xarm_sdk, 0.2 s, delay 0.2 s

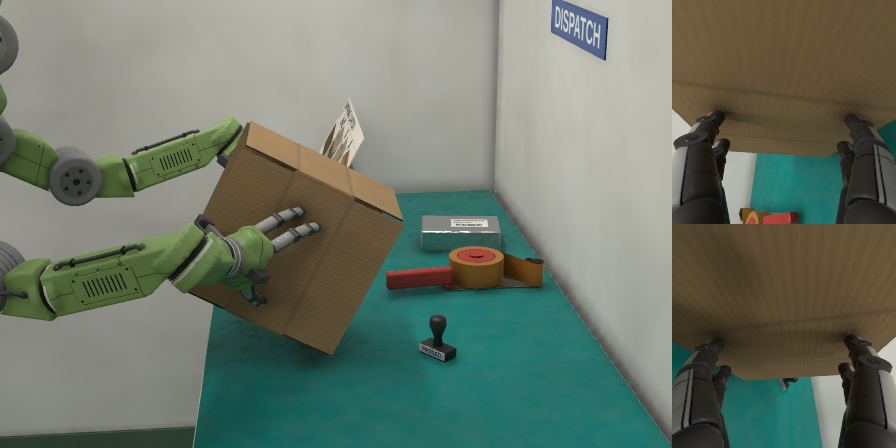R 600 -53 210, 42 85 -33, 59 2 81, 126, tips 18 -74 146, 18 76 146, -18 74 147, -18 -74 146. L 592 178 209, 48 -82 -33, -59 -2 -81, 126, tips 18 75 146, 18 -74 146, -18 -74 147, -18 74 147. Base. Camera 729 -1515 765, -2 95 -32, 100 2 -2
right.set_servo_cartesian([599.8, -52.6, 209.5, 112.0, -29.4, 142.7])
right.set_gripper_position(850)
right.move_thumb(18.1, -74.1, 146.3)
right.move_index(18.4, 75.6, 146.4)
right.move_middle(-18.4, 74.3, 146.8)
right.move_ring(-18.4, -73.7, 146.2)
left.set_servo_cartesian([592.3, 178.4, 209.5, -112.0, -29.5, -138.4])
left.set_gripper_position(850)
left.move_thumb(18.3, 75.3, 146.2)
left.move_index(18.4, -74.2, 146.4)
left.move_middle(-18.4, -73.9, 146.9)
left.move_ring(-18.4, 74.5, 147.0)
base.move(0.0, 0.0, 0.0)

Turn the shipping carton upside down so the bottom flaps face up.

right.set_servo_cartesian([612.1, -47.5, 223.1, 129.4, -40.0, 130.7])
right.set_gripper_position(801)
right.move_thumb(18.9, -71.1, 147.4)
right.move_index(18.4, 70.9, 148.2)
right.move_ring(-18.4, -72.8, 146.3)
left.set_servo_cartesian([602.8, 178.5, 223.3, -129.6, -39.9, -125.5])
left.set_gripper_position(797)
left.move_thumb(19.3, 69.8, 148.0)
left.move_index(18.4, -69.3, 148.2)
left.move_middle(-18.4, -73.9, 147.0)
base.move(0.0, 0.1, 0.0)
